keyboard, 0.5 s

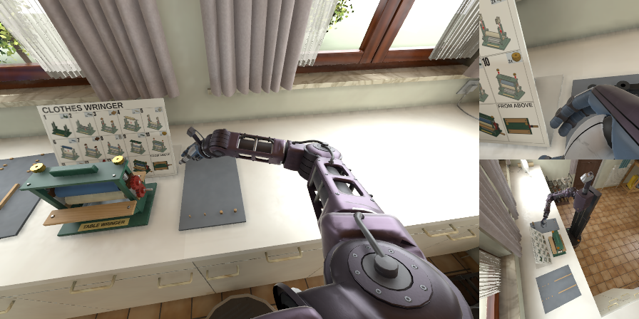R -201 444 431, -79 58 -22, -4 31 95, 30, tips 13 19 104, 20 62 105, 5 61 105, -8 34 55, -18 33 50. Base. Head -28 46. Camera 563, 0 72 69, 100 0 0

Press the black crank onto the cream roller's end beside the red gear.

> d38 w86 i12 q8 l29 z4 thumb 0 -3 0 middle 0 1 0
